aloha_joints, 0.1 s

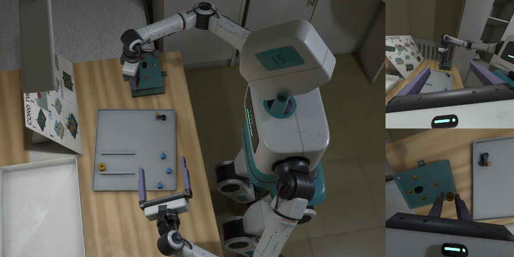R joints 73 54 -67 86 -100 98 -132, 509 -350 64, -1 0 -100, 32 95 0, 34. L joints 30 45 -14 105 -53 72 -37, 438 108 259, 2 -99 -10, -94 -6 33, 128. Torso joints 309. Base. Camera 491 847 1814, -9 -49 -87, -99 10 5
[0.531, 0.781, -0.248, 1.830, -0.929, 1.251, -0.646, 1.00, 1.280, 0.937, -1.176, 1.498, -1.747, 1.717, -2.299, 0.26, 0.309, 0.000, 0.000, 0.000]

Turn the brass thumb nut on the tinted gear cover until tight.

[0.531, 0.781, -0.248, 1.830, -0.930, 1.251, -0.646, 1.00, 1.291, 0.935, -1.193, 1.496, -1.743, 1.714, -2.671, 0.23, 0.309, 0.000, 0.000, 0.000]
